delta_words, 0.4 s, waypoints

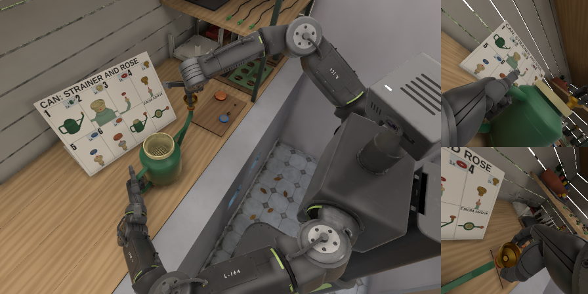R -53 603 643, 0 100 -1, -6 1 100, 46, tips 13 10 104, 20 68 105, 5 68 105, -8 36 48, -18 35 43. L -177 735 411, 55 -1 84, 84 1 -55, 0, tips 57 -79 67, 19 -36 49, 4 -35 44, -10 -35 44, -24 -39 54. Base. Camera 834, 7 81 59, 100 -9 0

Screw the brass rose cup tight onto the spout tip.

R up 1 near 1 tipaway 1 cw 4 open 5t500498500i500503500m500503500r500500501l500499501 L down 1 tipnear 1t497498500i500498498m500497499r500499498l500499499 B500500500
